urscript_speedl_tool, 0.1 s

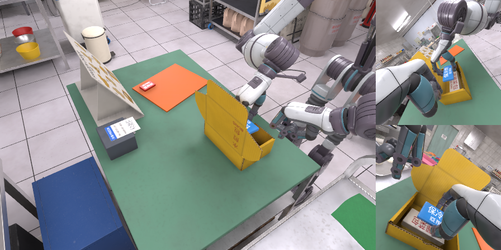R 190 612 607, -12 99 -9, -82 -15 -55, 53, tips 22 22 153, 30 95 154, 6 95 155. L 278 551 477, -23 97 10, 74 24 -62, 0, tips 30 -54 100, 26 -59 153, 9 -54 93. Base. Camera 731, -1 72 69, 100 1 0

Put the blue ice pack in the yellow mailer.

speedl(in_tool([0.002, 0.023, 0.118, 0.32, -0.03, 0.00]), a=5) # right
rq_move(174) # right
set_thumb([0.000, 0.000, 0.000]) # right
set_index([0.000, 0.000, 0.000]) # right
set_middle([0.000, 0.000, 0.000]) # right
speedl(in_tool([0.000, 0.000, 0.000, 0.00, 0.00, 0.00]), a=5) # left
rq_move(255) # left
set_thumb([0.000, 0.000, 0.000]) # left
set_index([0.000, 0.000, 0.000]) # left
set_middle([0.000, 0.000, 0.000]) # left
set_base([0.000, 0.000, 0.00])
